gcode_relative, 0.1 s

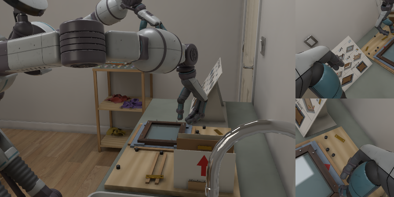R 762 47 136, -36 -15 -92, 83 39 -39, 14, tips 22 40 152, 30 76 154, 6 75 154. L 553 475 371, 0 0 -100, -97 25 0, 119, tips 21 14 152, 30 -130 154, 6 -130 154. Base. Camera 855 -1153 574, -19 94 -29, 98 19 -2

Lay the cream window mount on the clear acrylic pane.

T1 G91 G1 X4.9 Y-11.5 Z3.1 A0.6 B-1.5 C3.8 S9.3
T1 M100 (thumb) 0.1 7.0 -1.5
T1 M100 (index) 0.0 -3.9 -1.0
T1 M100 (middle) 0.0 -1.6 -0.5
